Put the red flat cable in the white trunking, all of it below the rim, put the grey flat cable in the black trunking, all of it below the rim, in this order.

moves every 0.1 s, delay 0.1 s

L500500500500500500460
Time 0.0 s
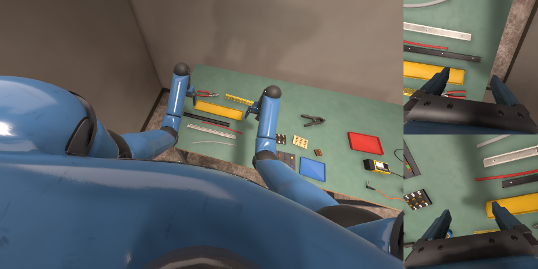C567 R579683355500600500405500530094e563637278 L475674381500600500405500530094e459639306

R503500499 L503501499500502500460
R507500498 L507502497500504500460
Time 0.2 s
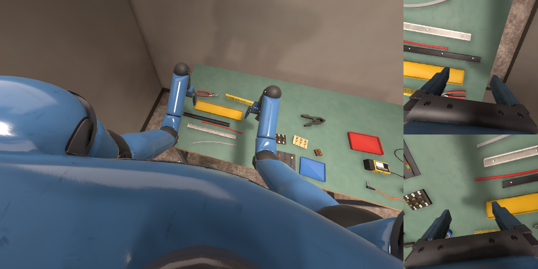C567 R579683355500600500405500530094e563637278 L475674381500600500405500530094e459639306

R515501496 L514504494500508500500
R523503493 L522506491500513500460
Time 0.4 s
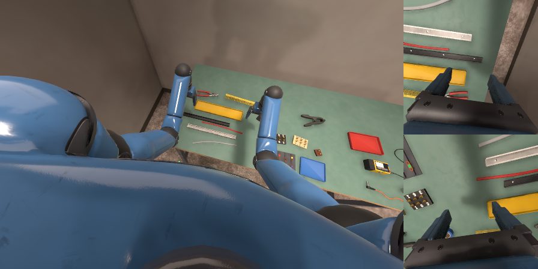C567 R581683354500600500405500530094e563637277 L477675380500600500406500534076e460639306

R529504491 L528509489500517500463
R532503490 L530510488500518500500
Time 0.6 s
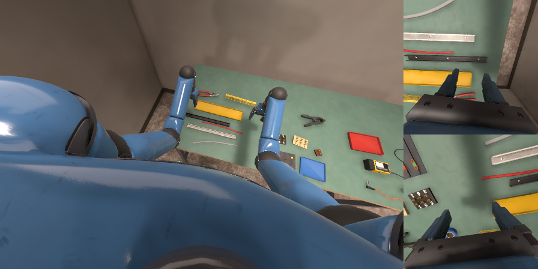C567 R587684353500600500405500530094e565637277 L482677378500600500411500545047e461640304

R532503489 L530510488500518500500
R531503489 L530509488500518500500
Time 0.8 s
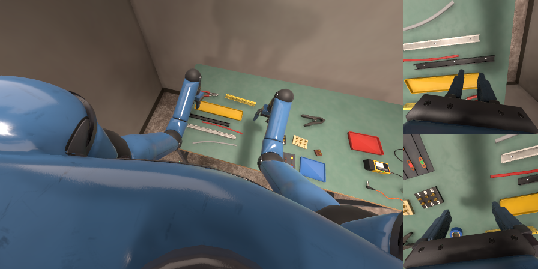C567 R594685350500600500405500530094e568637276 L489679375499600500418500557032e463640303

R530503488 L530509488500518499500
R528503488 L530510488500518499500
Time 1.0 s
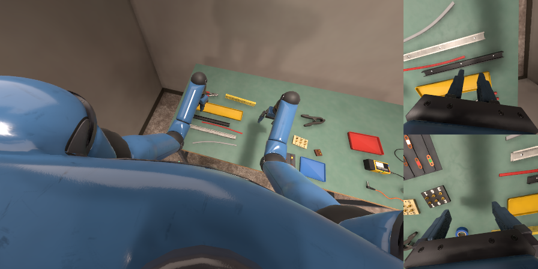C567 R601686348500600500405500530094e570637275 L496681373499600500427500568032e465641301

R522503489 L530510488500518500500
R515502493 L530510488500518500500
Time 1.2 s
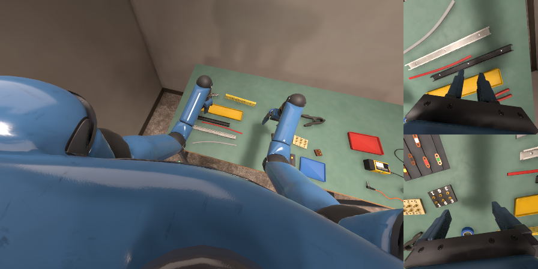C567 R607686345500600500405500530094e573637274 L503684370500600500437500578032e467641300

R508501496 L530509489500518499500
L530509489500519499500
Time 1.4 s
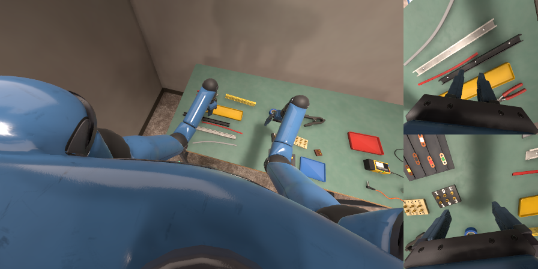C567 R610687344500600500405500530094e574637273 L509686367500600500449500586032e470641299

L530510488500519500500
L530510488500518500500
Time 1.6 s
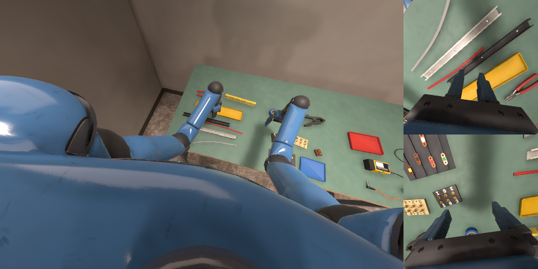C567 R610687344500600500405500530094e574637273 L516688365500600500462500593032e472640299

L530509488500518499500
L530509488500518499500
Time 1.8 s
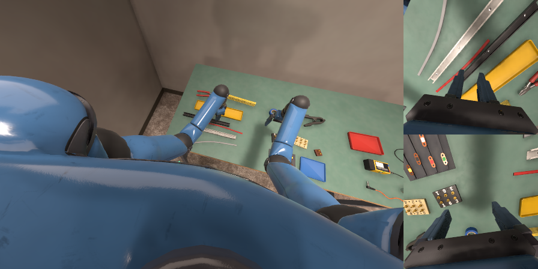C567 R610687344500600500405500530094e574637273 L523691362500600500476500597032e475639299

L530510488500518500500
L530510488500518500500
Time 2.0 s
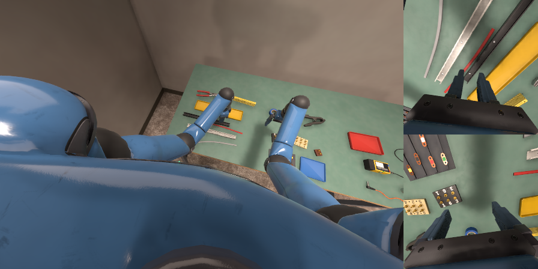C567 R610687344500600500405500530094e574637273 L530693360500600500490500599032e478638298

L530509488500518499500
L530509488500518499500
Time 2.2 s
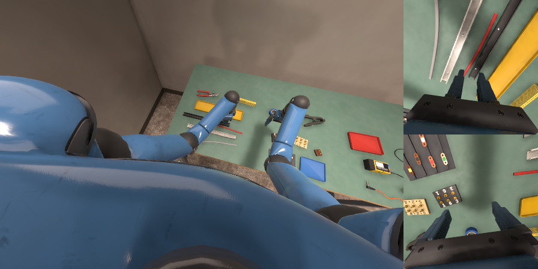C567 R610687344500600500405500530094e574637273 L537695357500600500504500600032e481637299

L529509489500518500500
L528509489501517500500
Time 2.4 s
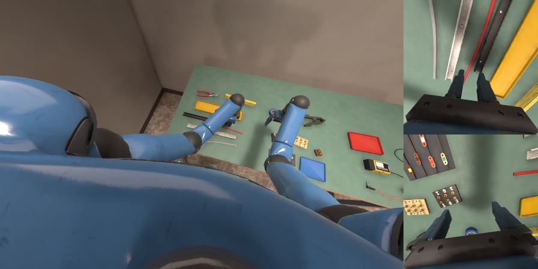C567 R610687344500600500405500530094e574637273 L543697354500600500518500598032e485635299

L523507491501513499500
L515504494500509499500
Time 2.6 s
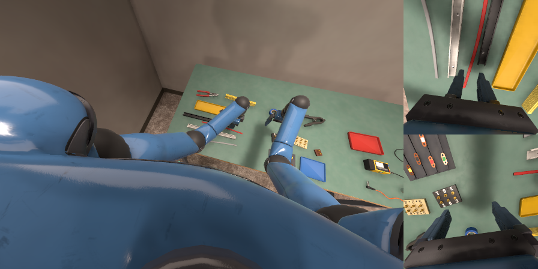C567 R610687344500600500405500530094e574637273 L549700352500600500530500595032e489633299

L508502497500505500500
hold
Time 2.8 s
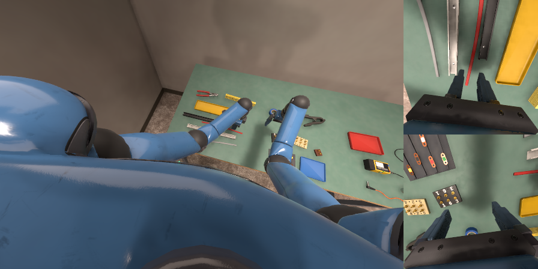C567 R610687344500600500405500530094e574637273 L552700351500600500536500593032e491632299

hold
hold
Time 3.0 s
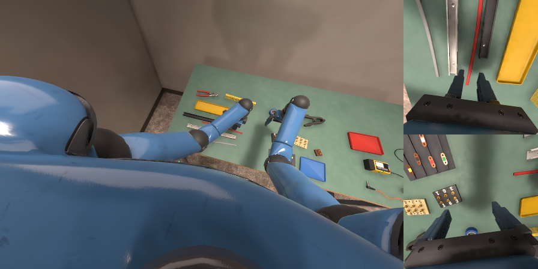C567 R610687344500600500405500530094e574637273 L552700351500600500536500593032e492631299

hold
L500507500
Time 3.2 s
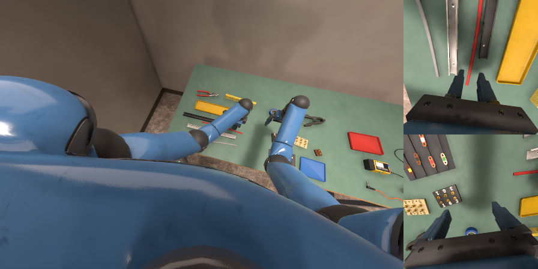C567 R610687344500600500405500530094e574637273 L552700351500600500536500593032e492632299

L499516500500501500500
L498526500
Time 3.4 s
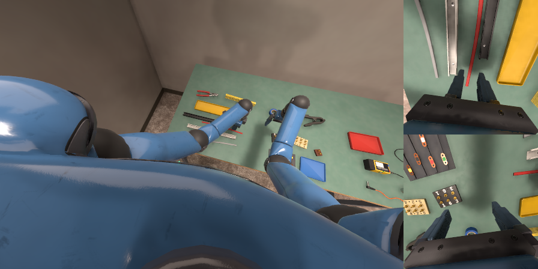C567 R610687344500600500405500530094e574637273 L552703351500600500536500593032e492631300

L499532500
L499527500500500499500
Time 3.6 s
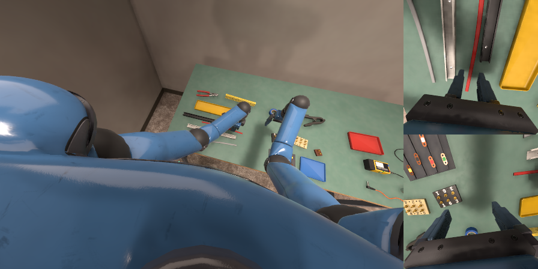C567 R610687344500600500405500530094e574637273 L552709351500600500537500593032e493630300

L500517500500500499468
L500508500
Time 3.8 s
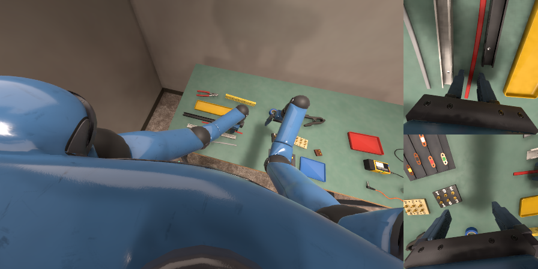C567 R610687344500600500405500530094e574637273 L552715351500600500537500593032e494629302

L500503500
hold
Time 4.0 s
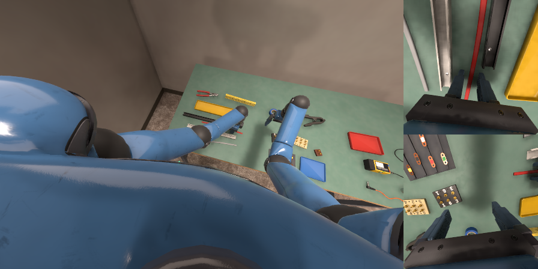C567 R610687344500600500405500530094e574637273 L552716351500600500537500593032e495628303

hold
hold
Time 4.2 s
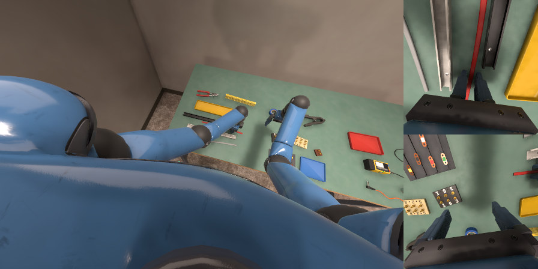C567 R610687344500600500405500530094e574637273 L552716351500600500537500593014e495628303

hold
hold
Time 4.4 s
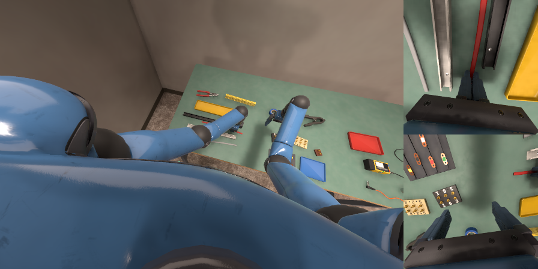C567 R610687344500600500405500530094e574637273 L552716351500600500537500593007e495628303

hold
L500493499
L500485499
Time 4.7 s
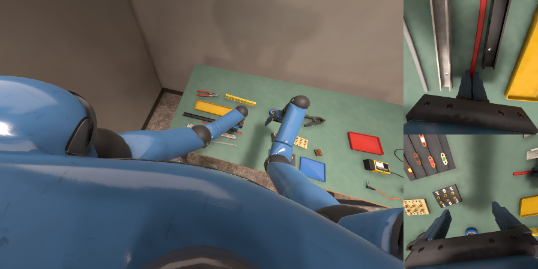C567 R610687344500600500405500530094e574637273 L552716351500600500537500593007e495628303

L500472500
L496464498
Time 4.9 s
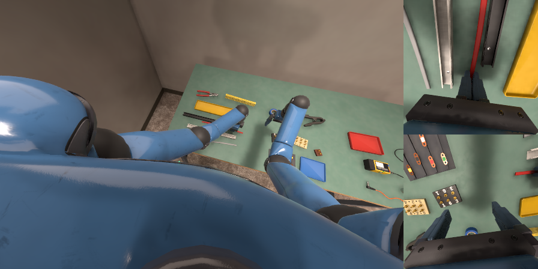C567 R610687344500600500405500530094e574637273 L552713351500600500537500593007e494629301

L481470492500498500500
L466482486499495500500
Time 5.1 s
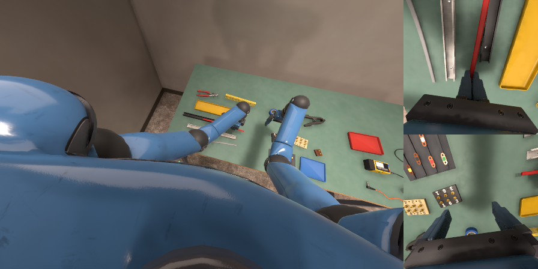C567 R610687344500600500405500530094e574637273 L551705351501600500537499593007e491632299

L459494483499494500500
L461503485500494500500
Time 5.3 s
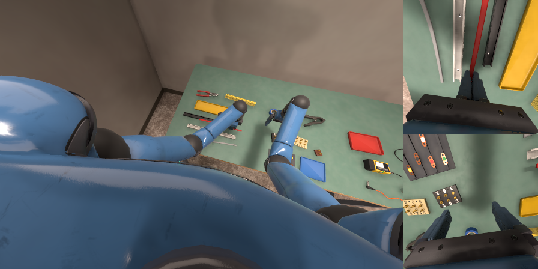C567 R610687344500600500405500530094e574637273 L544701348501600500534500594007e484638294

L473509489500496501500
L486511495499498501500
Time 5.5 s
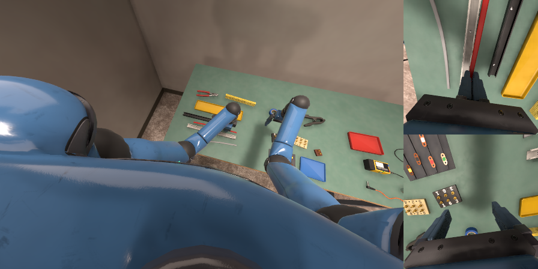C567 R610687344500600500405500530094e574637273 L536701344502600500529499596007e477642289

L496507498
hold
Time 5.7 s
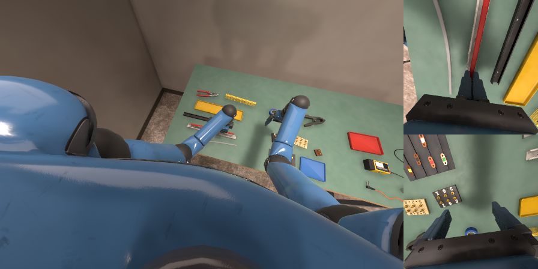C567 R610687344500600500405500530094e575637273 L533704343501600500528500596007e475643288

L500500500
hold
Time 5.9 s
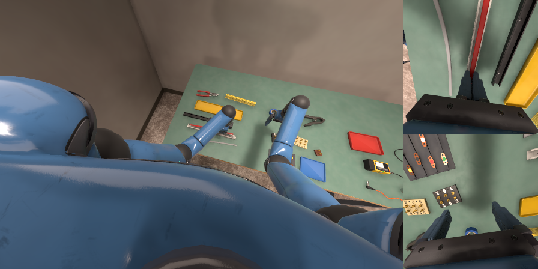C567 R610687344500600500405500530094e574637273 L532704343501600499528501596007e474644287

hold
hold
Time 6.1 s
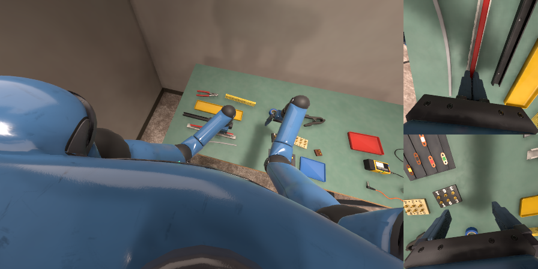C567 R610687344500600500405500530094e574637273 L532704343501600499528501596007e474644287

hold
L500499499
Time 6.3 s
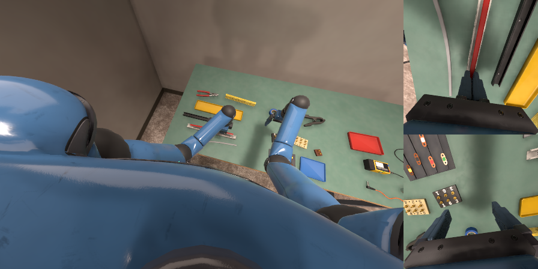C567 R610687344500600500405500530094e574637273 L532704343501600499528500596007e474644288

hold
hold
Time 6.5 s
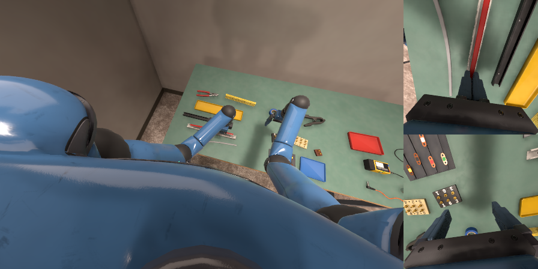C567 R610687344500600500405500530094e574637273 L532704343501600499528501596007e474644287

hold
L499505500
L499511500
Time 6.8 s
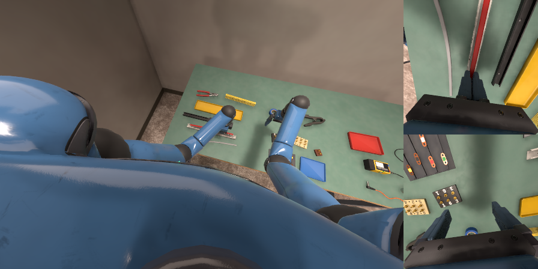C567 R610687344500600500405500530094e574637273 L532704343501600499528501596007e474644287

L500513500501500500500
L501512501
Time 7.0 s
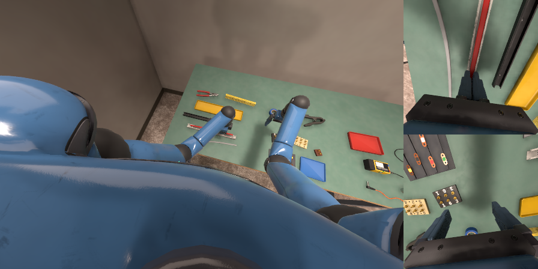C567 R610687344500600500405500530094e574637273 L532707343501600499528501596007e474644287

L500511500
L500508500500500500510
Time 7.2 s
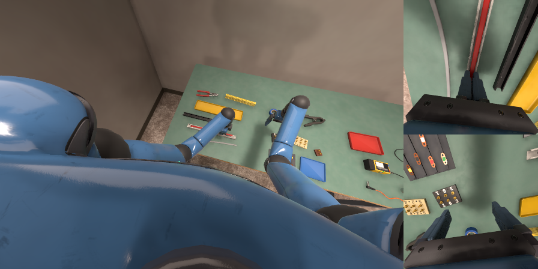C567 R610687344500600500405500530094e574637273 L532710343501600500528500596007e474644287

L500505499500500500509
hold
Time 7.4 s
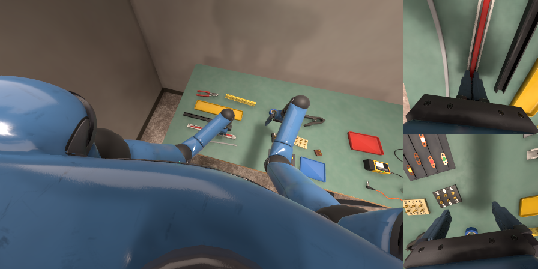C567 R610687344500600500405500530094e574637273 L532712343501600500528500596007e474643287

hold
L499500500
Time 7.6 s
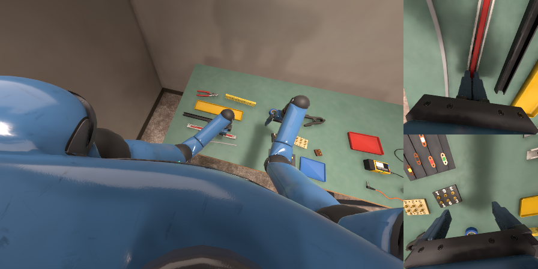C567 R610687344500600500405500530094e574637273 L532712343501600500528500596007e474643287

hold
hold
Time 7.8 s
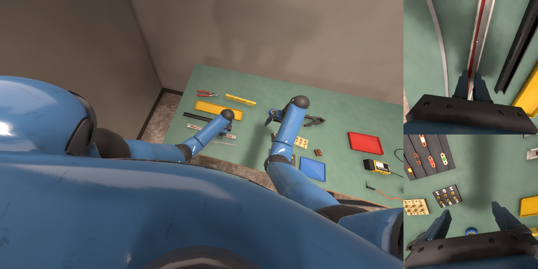C567 R610687344500600500405500530094e574637273 L532712343501600500528500596016e474644287

hold
hold
L500492500
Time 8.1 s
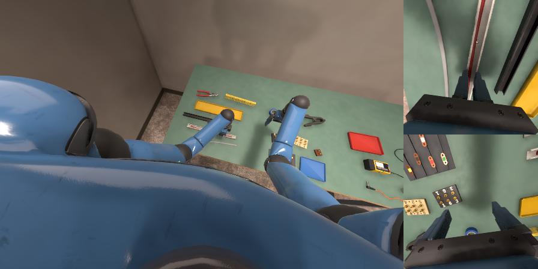C567 R610687344500600500405500530094e574637273 L532712343501600500528500596016e474644287

L499484499500499500516
L494476493500497500500
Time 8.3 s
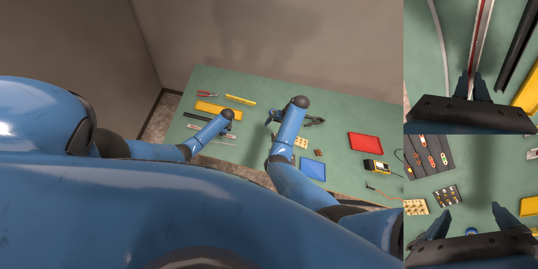C567 R610687344500600500405500530094e574637273 L532710343501600500528500596016e474644287

L488471486500495500500
L479479476500492500500
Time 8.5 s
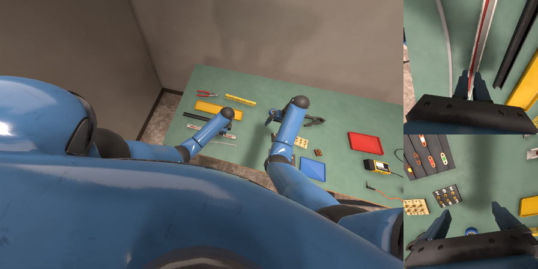C567 R610687344500600500405500530094e574637273 L530704341501600500525500597016e473644286

L473491470500490501500
L477498474500492501500
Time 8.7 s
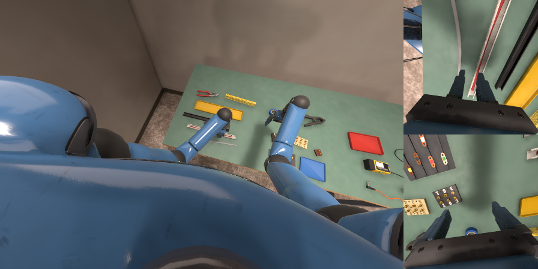C567 R610687344500600500405500530094e574637273 L525700335501600500518499598032e468647281

L485500484500494500500
L493500493
